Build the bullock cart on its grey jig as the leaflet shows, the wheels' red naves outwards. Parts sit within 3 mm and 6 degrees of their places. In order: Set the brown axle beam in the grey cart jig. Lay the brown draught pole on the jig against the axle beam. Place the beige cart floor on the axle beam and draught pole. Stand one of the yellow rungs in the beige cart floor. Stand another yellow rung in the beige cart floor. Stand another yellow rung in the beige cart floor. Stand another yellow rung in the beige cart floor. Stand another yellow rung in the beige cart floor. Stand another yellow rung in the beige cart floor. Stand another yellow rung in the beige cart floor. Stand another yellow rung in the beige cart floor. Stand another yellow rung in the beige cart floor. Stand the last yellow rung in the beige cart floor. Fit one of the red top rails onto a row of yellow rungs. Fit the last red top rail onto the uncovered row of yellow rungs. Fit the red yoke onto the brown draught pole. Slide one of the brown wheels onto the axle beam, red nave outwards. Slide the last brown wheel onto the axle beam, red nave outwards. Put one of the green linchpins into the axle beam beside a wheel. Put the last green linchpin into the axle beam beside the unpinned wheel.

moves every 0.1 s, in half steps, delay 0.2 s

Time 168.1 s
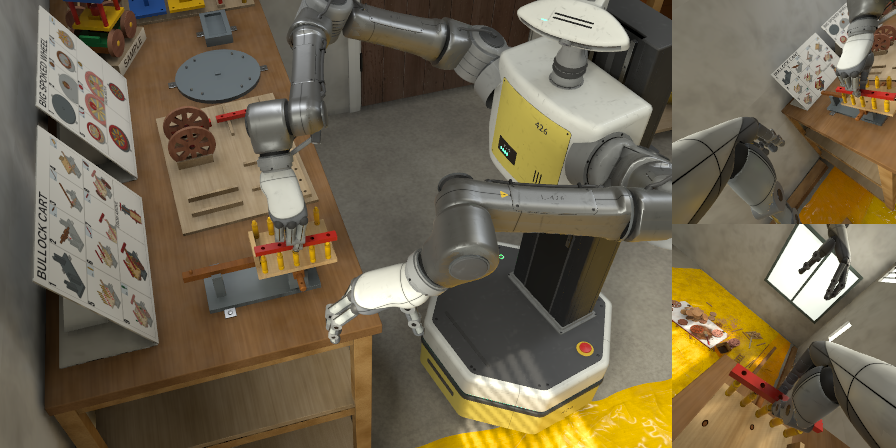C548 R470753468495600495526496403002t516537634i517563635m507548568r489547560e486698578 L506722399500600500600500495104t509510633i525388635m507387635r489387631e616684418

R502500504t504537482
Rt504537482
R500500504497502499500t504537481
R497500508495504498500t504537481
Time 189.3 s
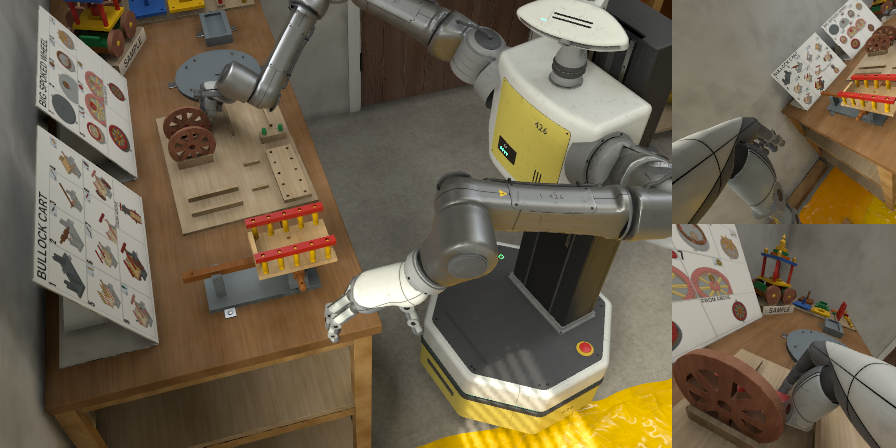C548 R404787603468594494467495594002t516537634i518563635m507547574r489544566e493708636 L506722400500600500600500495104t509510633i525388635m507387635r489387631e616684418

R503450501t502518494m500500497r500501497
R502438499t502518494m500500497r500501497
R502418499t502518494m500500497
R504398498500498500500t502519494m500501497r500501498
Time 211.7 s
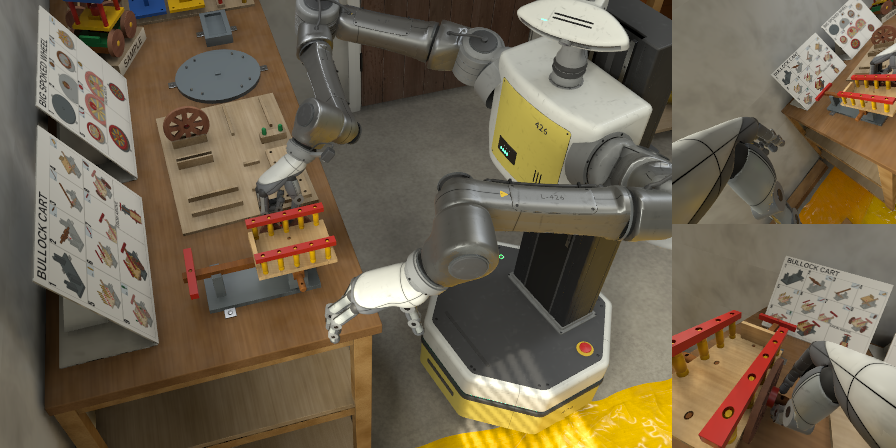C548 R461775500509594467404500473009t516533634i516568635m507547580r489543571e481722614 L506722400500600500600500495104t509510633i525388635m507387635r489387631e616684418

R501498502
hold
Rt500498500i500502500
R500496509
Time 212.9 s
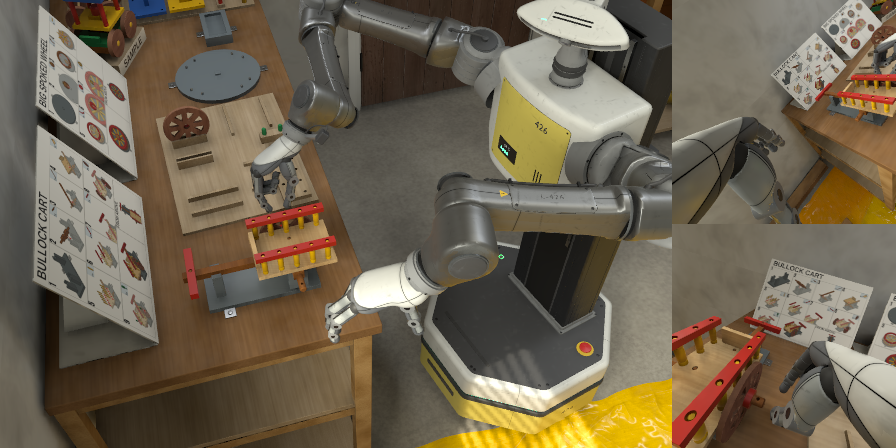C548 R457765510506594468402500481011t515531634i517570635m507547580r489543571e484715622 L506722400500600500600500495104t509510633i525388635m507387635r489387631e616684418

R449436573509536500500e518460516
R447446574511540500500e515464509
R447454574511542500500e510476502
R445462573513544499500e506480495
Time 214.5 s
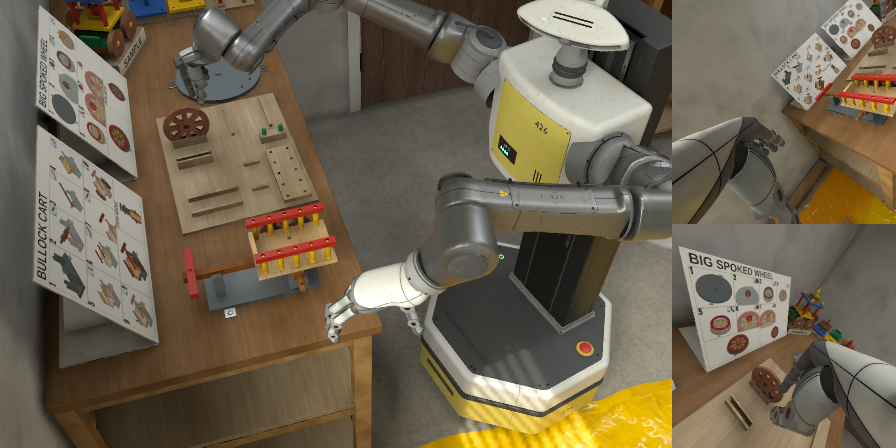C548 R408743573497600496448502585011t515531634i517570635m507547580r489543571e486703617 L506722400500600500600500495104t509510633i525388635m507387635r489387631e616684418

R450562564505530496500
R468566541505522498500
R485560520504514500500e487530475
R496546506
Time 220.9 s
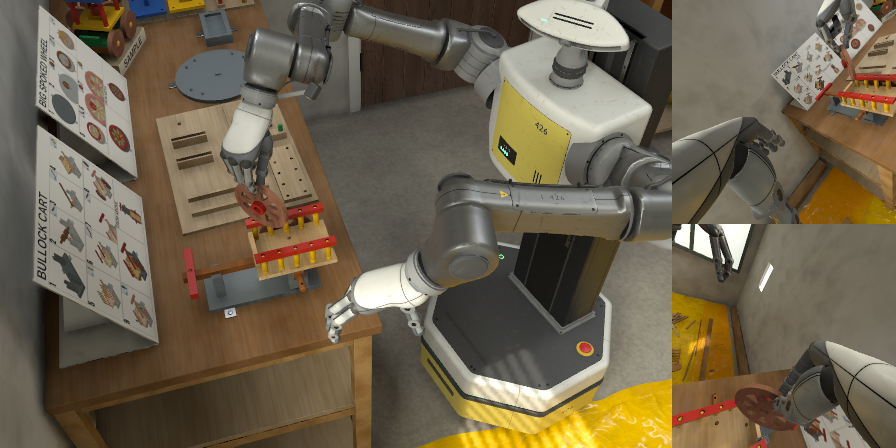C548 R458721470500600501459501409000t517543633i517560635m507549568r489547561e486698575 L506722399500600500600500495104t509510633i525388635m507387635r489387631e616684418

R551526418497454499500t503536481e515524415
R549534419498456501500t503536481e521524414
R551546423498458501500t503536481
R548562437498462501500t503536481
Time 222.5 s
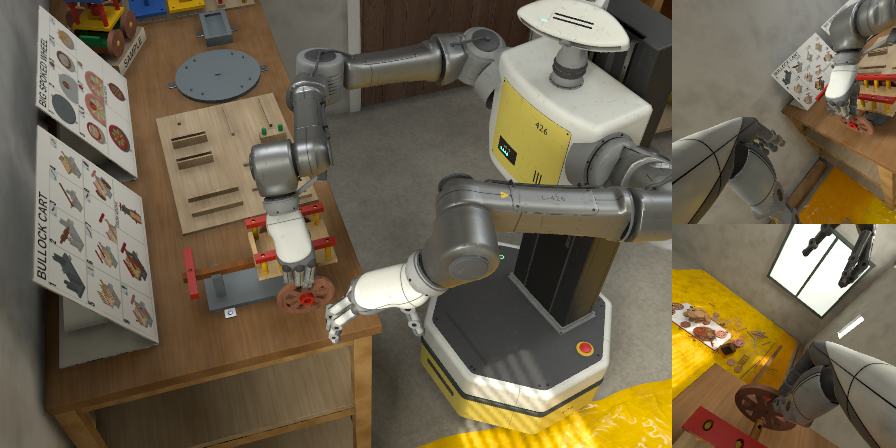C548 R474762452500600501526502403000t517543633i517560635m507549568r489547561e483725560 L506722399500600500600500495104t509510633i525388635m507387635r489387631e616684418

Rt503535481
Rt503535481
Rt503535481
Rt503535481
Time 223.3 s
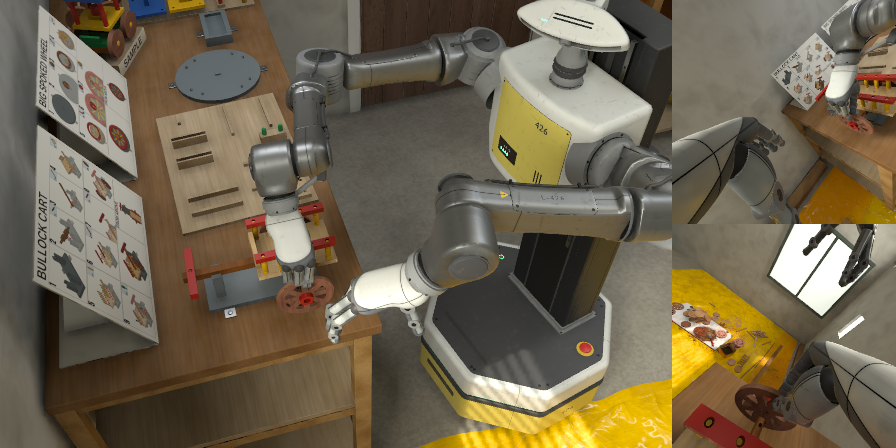C548 R474762453500600502526502403000t517543633i518560635m507549568r489547561e483725561 L506722399500600500600500495104t509510633i525388635m507387635r489387631e616684418

Rt503535481
R501498502497500499500t503535481
R502498504493498499500t503535481
R500500509490498498500t503535481
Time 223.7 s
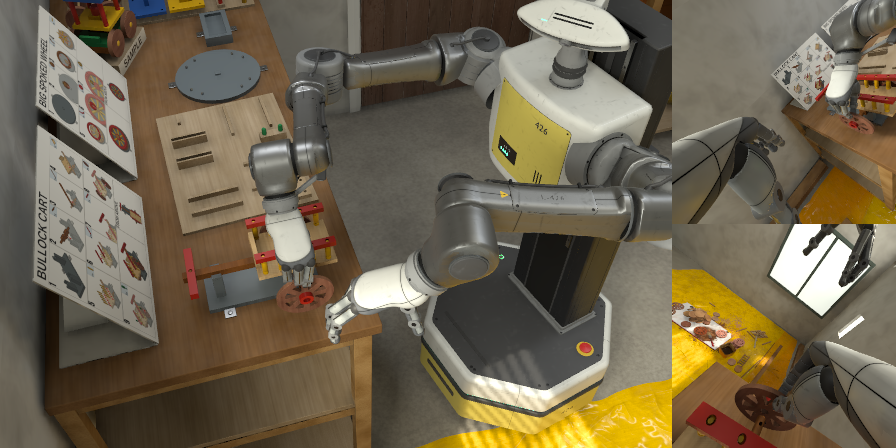C548 R474762453500600501526501403000t517543633i518560635m507549568r489547561e483725561 L506722399500600500600500495104t509510633i525388635m507387635r489387631e616684418

R499500512t503535481
R498498514t503535481
R499498513503500501500t502535481
R499498512504500500500t502535481
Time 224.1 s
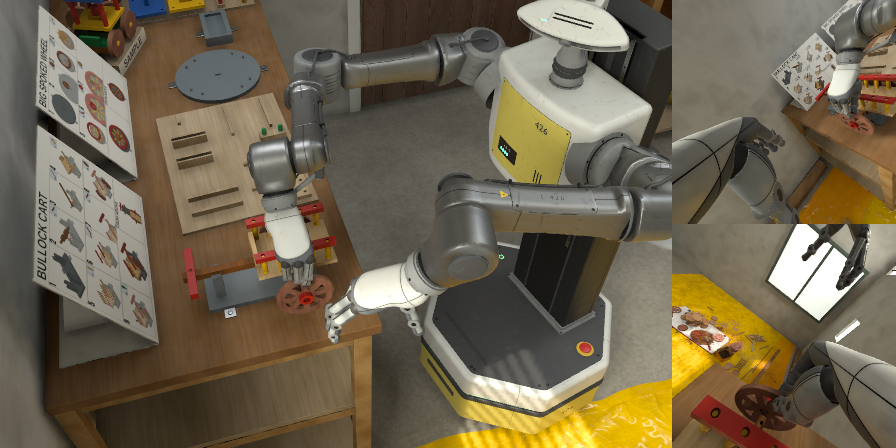C548 R473763454501600497527497404000t517543633i518560635m507549568r489547561e481727564 L506722400500600500600500495104t509510633i525388635m507387635r489387631e616684418

R500498509507500501500t502535481
R500498509510500502500t502535481
R500498509512500503500t502535481
R500498509513500505500t502535481
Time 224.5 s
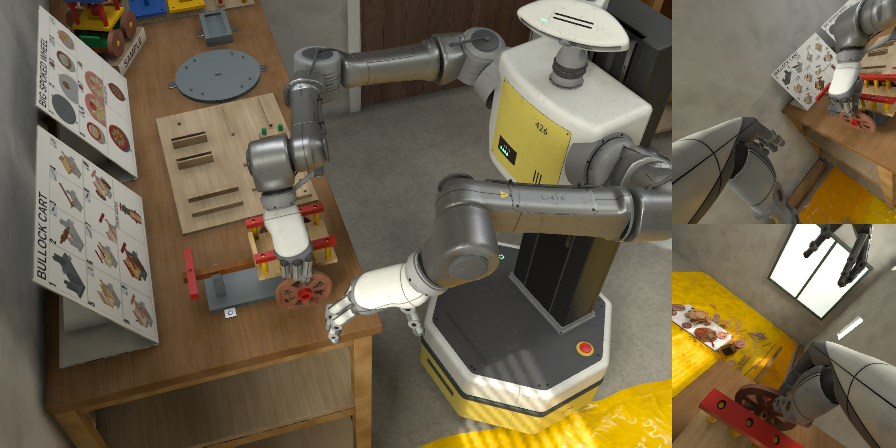C548 R473763456500600502527502404000t517543633i518560635m507549568r489547561e482725564 L506722399500600500600500495104t509510633i525388635m507387635r489387631e616684418

Rt502535481
R500498504503500501500t502535481
R500498504t502535481
Rt502535481
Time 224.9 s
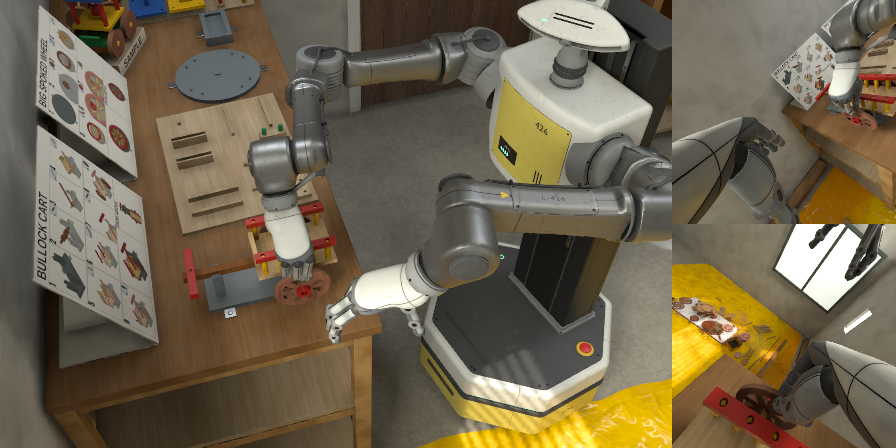C548 R473763457498600508527508404000t517543633i517560635m507549568r489547561e483723561 L506722399500600500600500495104t509510633i525388635m507387635r489387631e616684418

Rt501527487i506471485
Rt500510497i502490496
Rt500499500i500501500
hold
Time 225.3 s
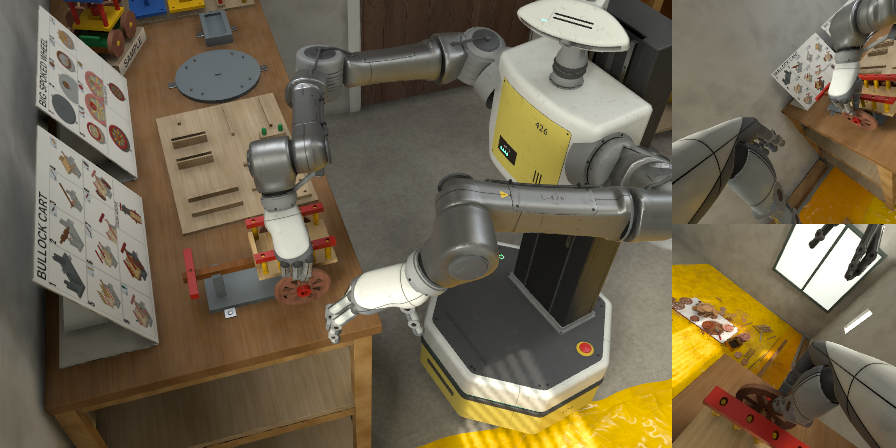C548 R473763457498600508527508404000t517542634i517560635m507549568r489547561e483723561 L506722399500600500600500495104t509510633i525388635m507387635r489387631e616684418

hold
Rt500500499i500500499
Rt500498500i500502500
Rt499493500i499506500m500499503r500499503
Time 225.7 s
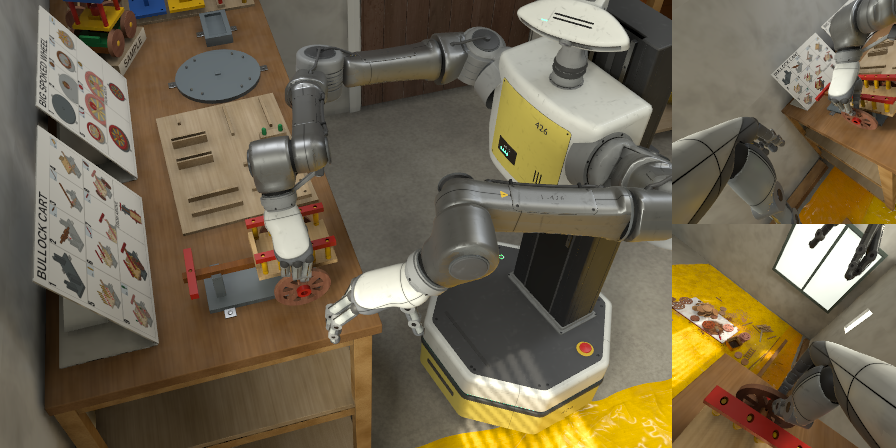C548 R473763457498600508527508404000t517540634i517562635m507549568r489547561e483723561 L506722399500600500600500495104t509510633i525388635m507387635r489387631e616684418

Rt499492500i499507500m500498505r500498506
Rt499495500i499505500m500499508r500497507
R502496504i500501501m499500505r500498507
R503486501t500500501m500500503
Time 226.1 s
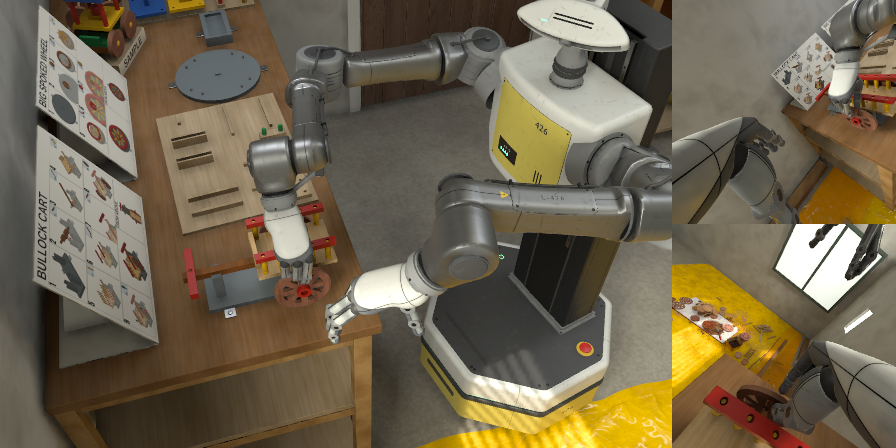C548 R473763457498600508527508404009t516533634i517569635m507547573r489544566e483723561 L506722399500600500600500495104t509510633i525388635m507387635r489387631e616684418

R503472501m500500502r500500503
R504464498499510503500m500500502
R505460496497522508500m500500502e504468505
R508458488497534512500m500500502e508458503
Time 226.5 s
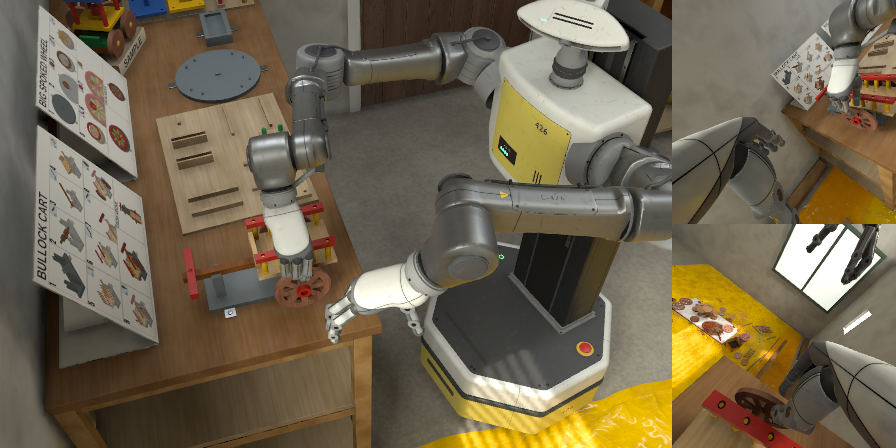C548 R473758457498600508524508403009t516533634i517568636m507547577r489543571e483721561 L506722399500600500600500495104t509510633i525388635m507387635r489387631e616684418

R512460477496546515500m500500502
R516478467497552517500m499500502
R515498460498554521500
R514516463501556522500m500500501
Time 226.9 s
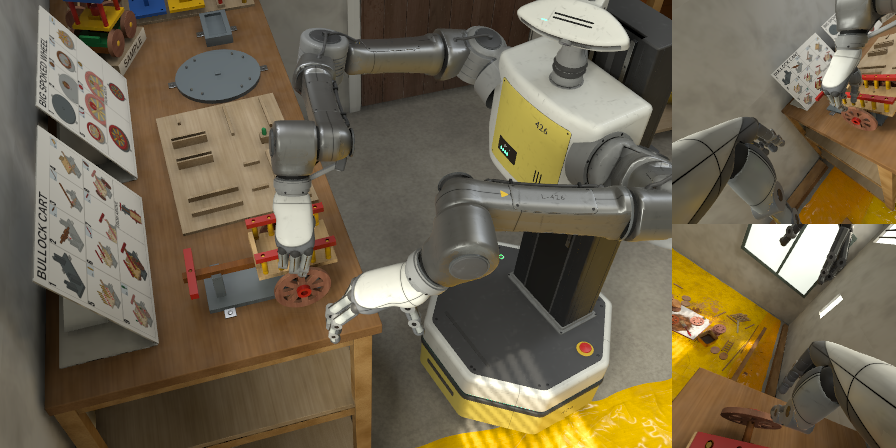C548 R474751452490599508492507401009t516533634i517568636m507547579r489543571e486712560 L506722400500600500600500495104t509510633i525388635m507387635r489387631e616684418

R512526468501558522500
R511532475503556521500
R509536481506556519500
R507538486509558520500e549502419
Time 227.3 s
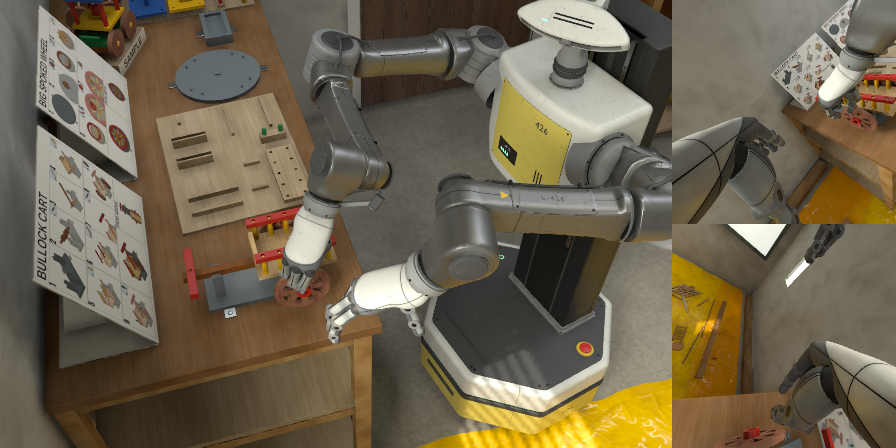C548 R476756445481597516452505412009t516533634i517568636m507547580r489543571e492709549 L506722399500600500600500495104t509510633i525388635m507387635r489387631e616684418

R505542491511558519500e556508414
R502544499512556517500
R497546508514556516500
R494542520515552513500
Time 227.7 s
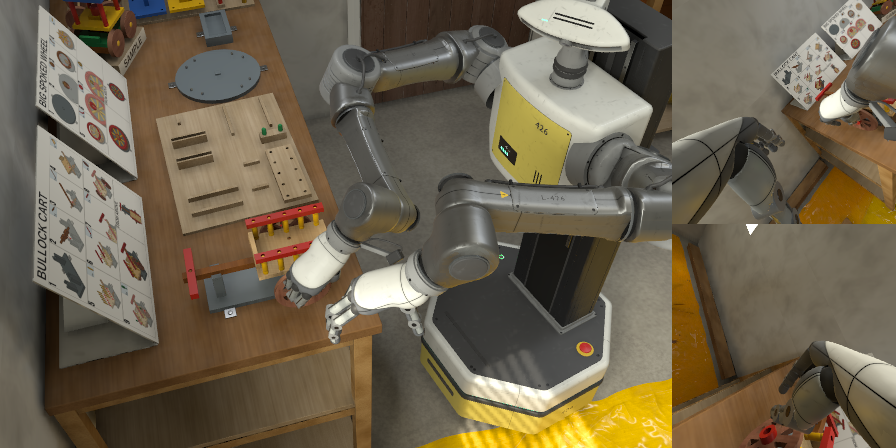C548 R477765443479593531420502440009t516533634i517568636m507547580r489543571e502710533 L506722399500600500600500495104t509510633i525388635m507387635r489387631e616684418

R493538529514544511500
R492530532512532508500
R493520529509522505500
R495514524505512502500
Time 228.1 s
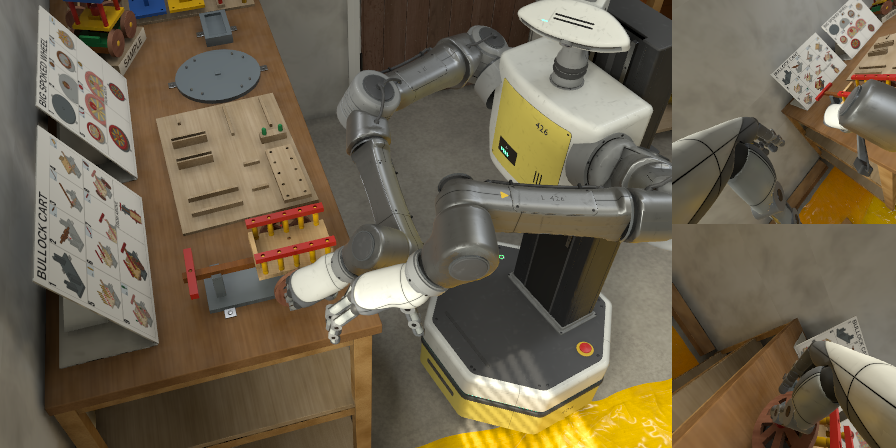C548 R475772448485588545405500468009t516533634i517568636m507547580r489543571e508717523 L506722399500600500600500495104t509510633i525388635m507387635r489387631e616684418

R496508521
R496504521
R496500521
R497500519e492494512
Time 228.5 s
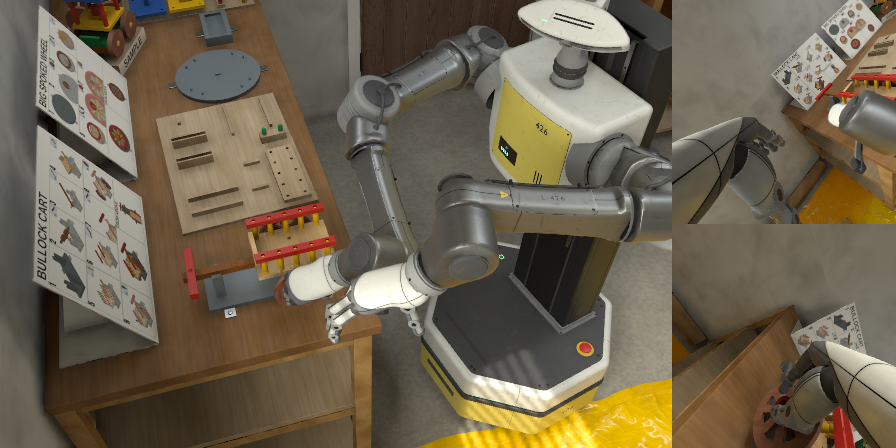C548 R474775452486587548404500473009t516533634i517568636m507547580r489543571e507718525 L506722399500600500600500495104t509510633i525388635m507387635r489387631e616684418

R496498519
R496498521
R496498521
R496498519
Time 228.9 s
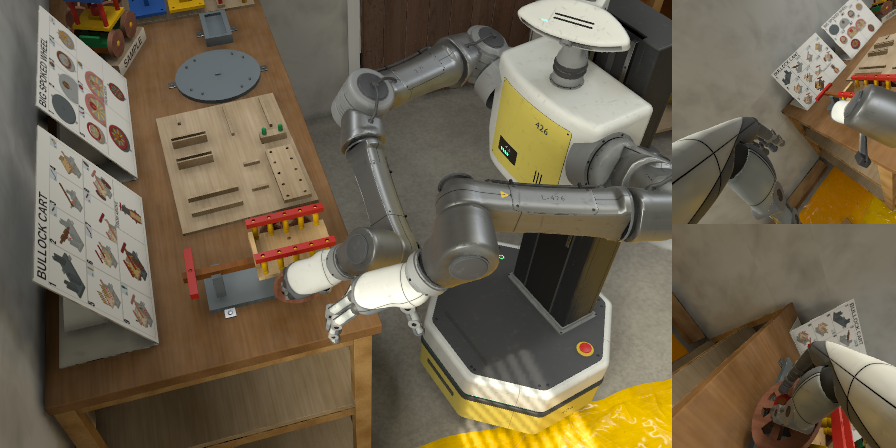C548 R473775456486587548404500473009t516533634i517568636m507547580r489543571e504716528 L506722399500600500600500495104t509510633i525388635m507387635r489387631e616683418

R497498517
R498498514
hold
R501498506
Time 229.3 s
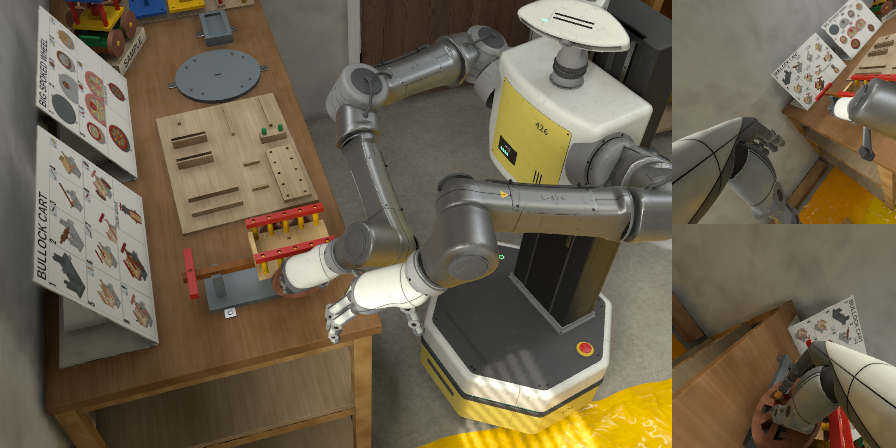C548 R472775459486587548404500473009t516533635i517568636m507547580r489543571e502715531 L506722399500600500600500495104t509510633i525388635m507387635r489387631e616683418

hold
hold
hold
R503496497t500498499i499502499
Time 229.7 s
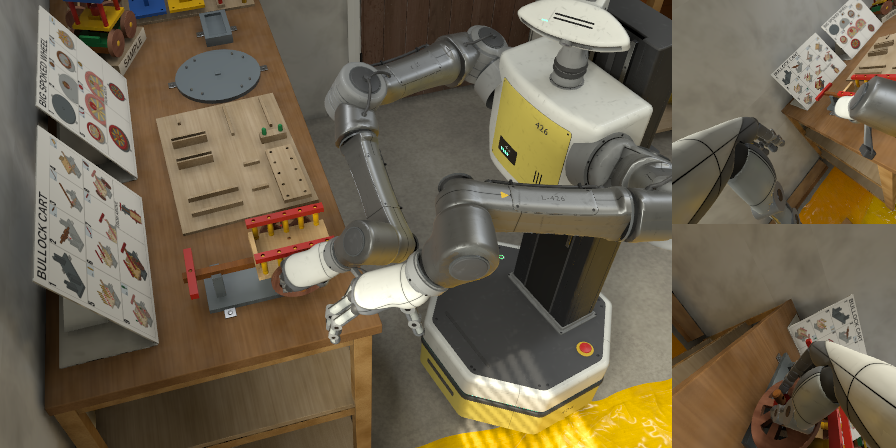C548 R472775459486587548404500473009t516533635i517568636m507547580r489543571e502715531 L506722399500600500600500495104t509510633i525388635m507387635r489387631e616683418

R505496487i499503499
R508494479t500498500
R508488474i500501500
R509466476498500501500
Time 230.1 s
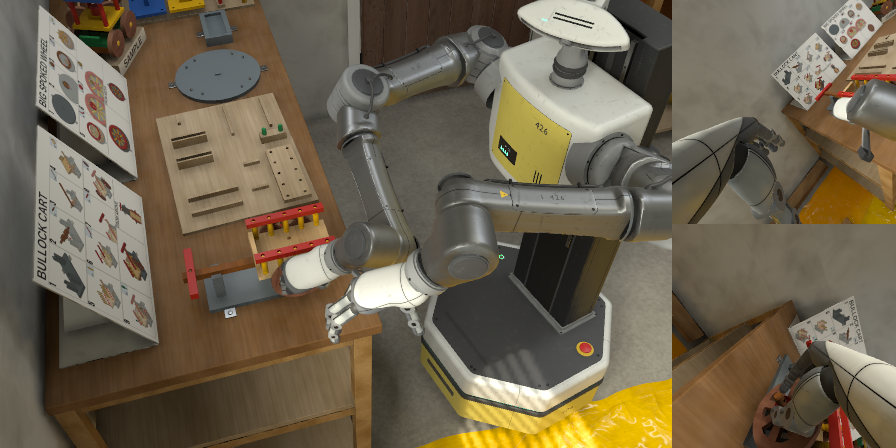C548 R473774455487587548404500473012t515531634i516571635m507547580r489543571e504716528 L506722399500600500600500495104t509510633i525388635m507387635r489387631e616683418

R509436481
R508406488496500500500e526458490
R504392500493500499500e518446505
R496398526490500498500e492444532
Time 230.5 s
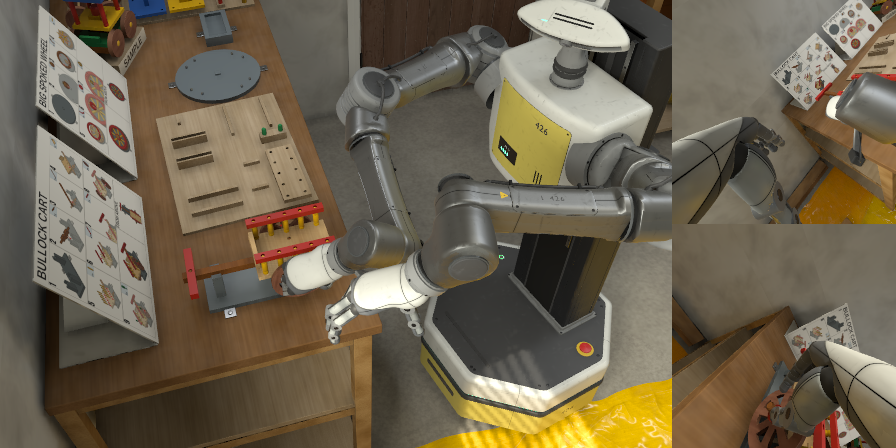C548 R474763451487587547404500473012t515530634i517570635m507547580r489543571e509711525 L506722399500600500600500495104t509510633i525388635m507387635r489387631e616683418

R489414555488500499500e467446563
R480434588488500497500e453434600
R476454614485500496500e444434626
R474472628484500494500e440456641
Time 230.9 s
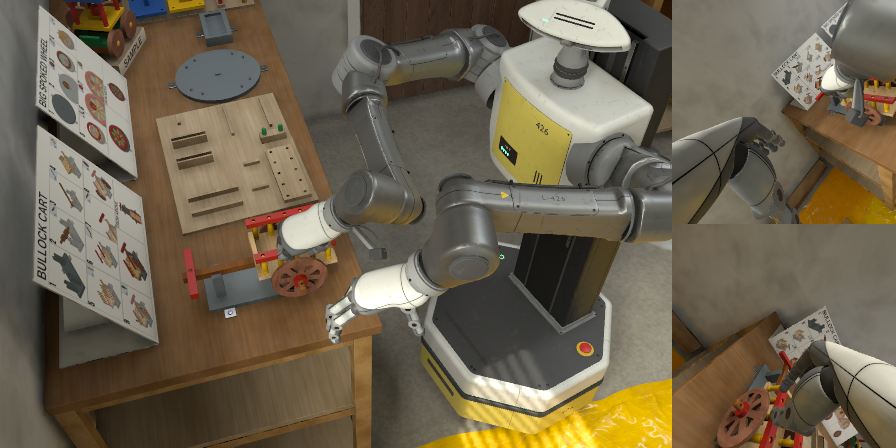C548 R472744461487591540404498473012t515530634i517570635m507547580r489543571e503697539 L506722399500600500600500495104t509510633i525388635m507387635r489387631e615683418

R472488633482500495500e440482649
R471502631482500493500e447500651
R471510631482502493500e458510652
R471514631482502493500e470520654
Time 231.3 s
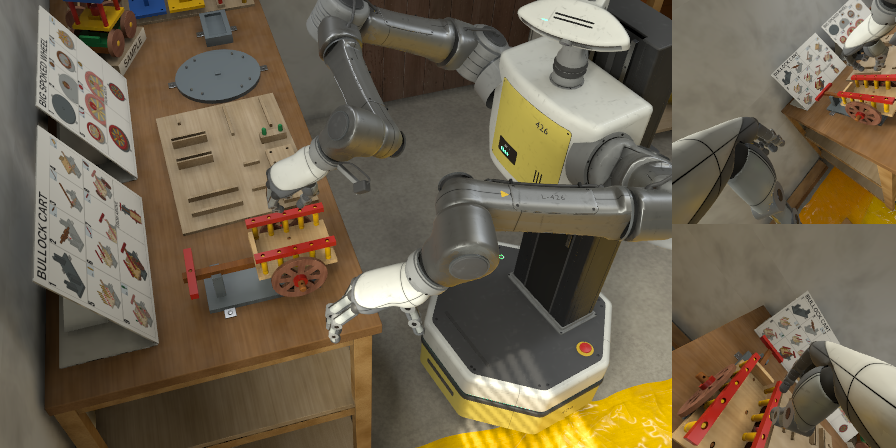C548 R466742490490596525404497472012t515530634i517570635m507547580r489543571e491691571 L506722400500600500600500495104t509510633i525388635m507387635r489387631e616683418

R473520630480500494500e478534657
R472526629480500494500e487548657
R472528629480500494500e504548656
R472532629479500492500e521544655
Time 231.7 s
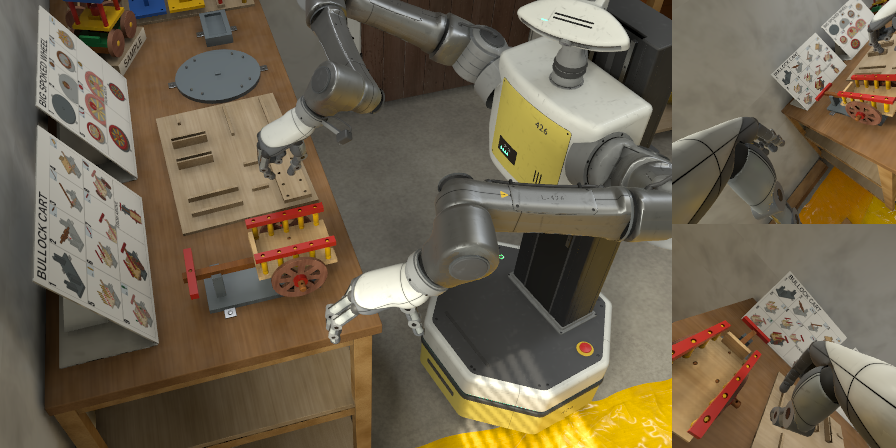C548 R461745513493599512404496473012t515530634i517570635m507547580r489543571e487697604 L506722400500600500600500495104t509510633i525388635m507387635r489387631e616684418

R473534626480500494500e538538649
R472536624480500494500
R474538623480500494500
R473540621481500496500
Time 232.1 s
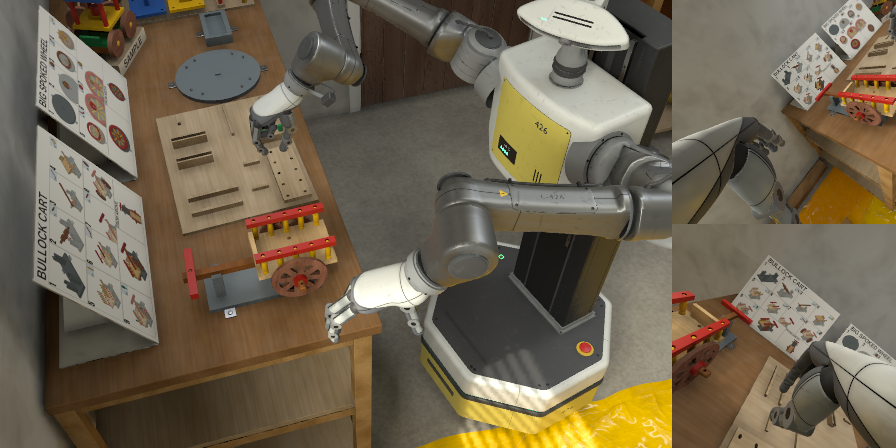C548 R455753538497600497404496473012t515530634i517570635m507547580r489543571e494705637 L506722400500600500600500495104t509510633i525388635m507387635r489387631e616684418

R474544623481500496500
R475546621483500497500
R474550619485500496500
R476556614486500498500
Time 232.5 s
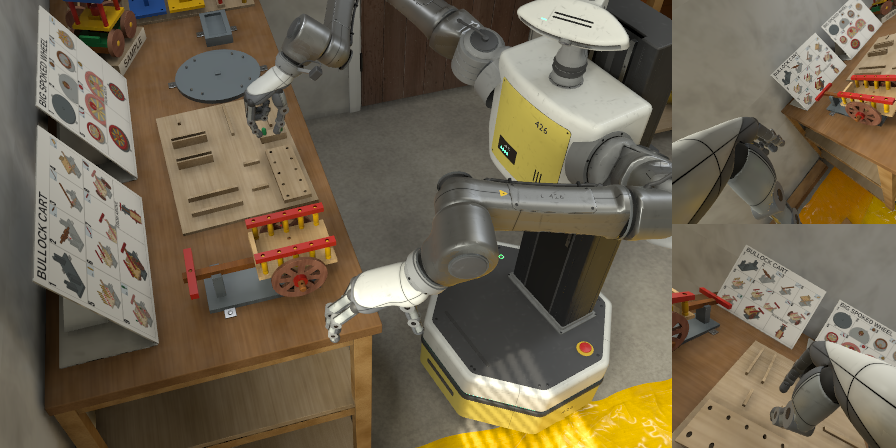C548 R449762564500599483404495473012t515530634i517570635m507547580r489543571e512710661 L506722400500600500600500495104t509510633i525388635m507387635r489387631e615684418

R477560605488500499500
R484558582492500497500
R489550553495502498500
R496542526
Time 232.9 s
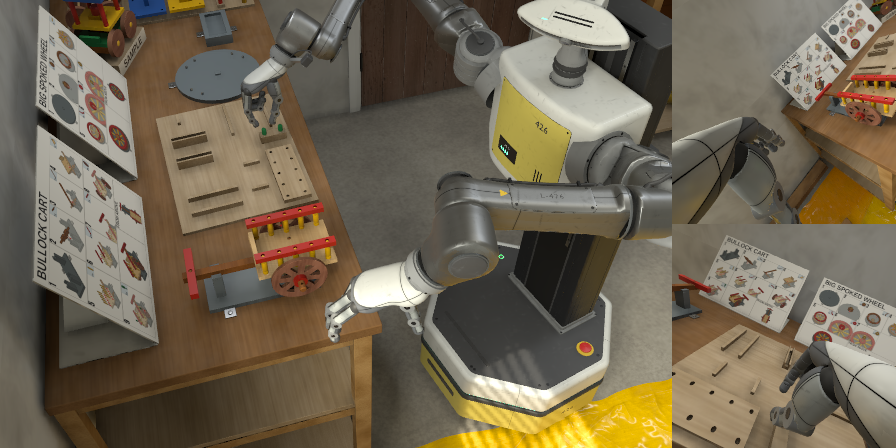C548 R444774585502597475404495473012t515530634i517570635m507547580r489543571e526711671 L506722400500600500600500495104t509510633i525388635m507387635r489387631e615684418

R501532508
R502522499
R502516499
hold
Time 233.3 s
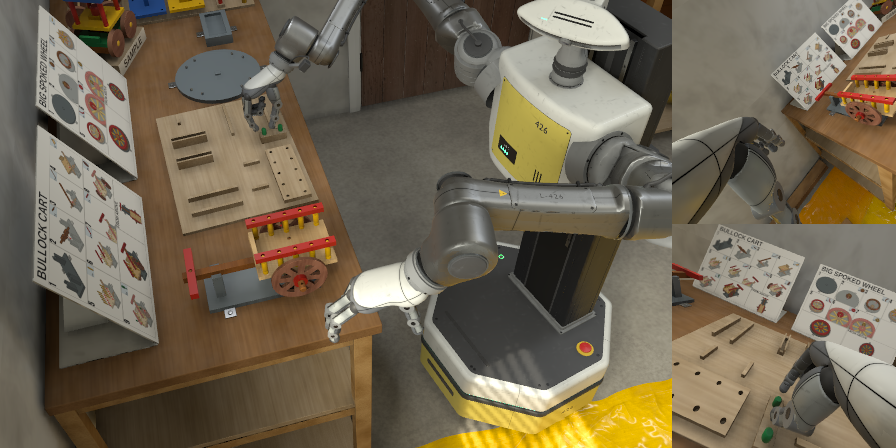C548 R444782588502596474404495474012t515530634i517570635m507547580r489543571e526712672 L506722400500600500600500495104t509510633i525388635m507387635r489387631e615684418

hold
R502500499
hold
Rt500502500
